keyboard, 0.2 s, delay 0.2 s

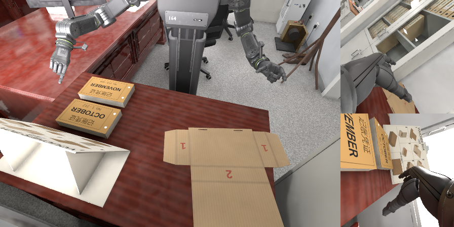R -467 484 617, -42 84 -34, 34 -21 -92, 61, tips 13 -11 103, 13 89 104, 5 37 63, -9 34 56, -18 33 50. L 395 424 557, -55 -16 -82, -83 5 55, 61, tips 13 11 103, 13 -89 104, 5 -37 63, -9 -34 56, -18 -33 50. Base. Camera 1399, 1 76 65, 100 -1 0

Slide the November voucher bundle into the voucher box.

R> d10 r8 w7 i3 e6 l14 x1 L> x1
